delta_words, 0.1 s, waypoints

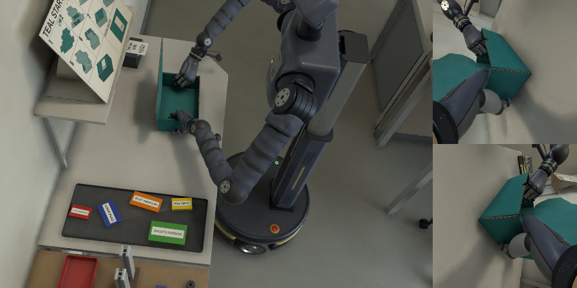R -12 1502 1285, -57 82 -2, 1 -2 -100, 4, tips 11 35 124, 19 54 125, 4 55 124, -13 55 122, -27 54 109. L -16 1501 1046, -57 82 4, -3 3 -100, 6, tips 14 -37 123, 21 -57 125, 4 -58 124, -12 -58 122, -27 -58 109. Base. Camera 1531, 8 83 55, 99 -10 0

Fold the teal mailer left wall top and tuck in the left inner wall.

R up 3 away 2 tipnear 1 close 4t499519493i501486494m500498499r500497499l501498499 L left 1 up 3 near 1 tipleft 1 close 5t502488496i499509497m500502500r500503499l499501500 B500500500
